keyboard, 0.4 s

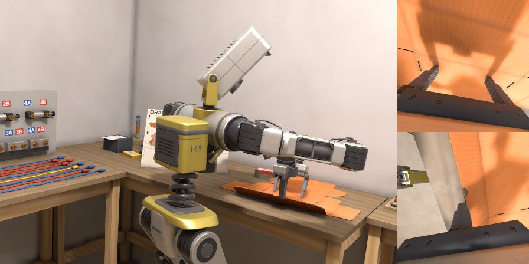R 344 478 1525, 1 100 0, 56 0 83, 0. L 410 520 1710, -18 94 -28, 84 0 -54, 108. Base. Camera 538, 1 17 99, 100 -7 0

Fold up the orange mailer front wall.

R> d31 r15 w40 i3 l2
